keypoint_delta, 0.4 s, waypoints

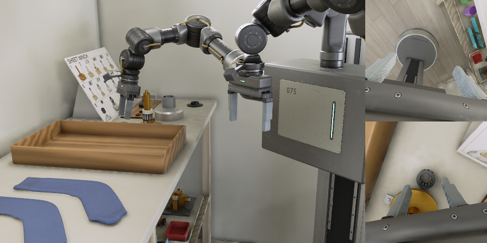R -230 410 1560, -18 98 -10, -46 0 89, 58. L 163 299 1045, 0 100 0, -57 0 82, 110. Base. Camera 468, -1 27 96, 100 2 0

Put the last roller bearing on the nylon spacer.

R493536496501500500501500500 L500500500 B500500500
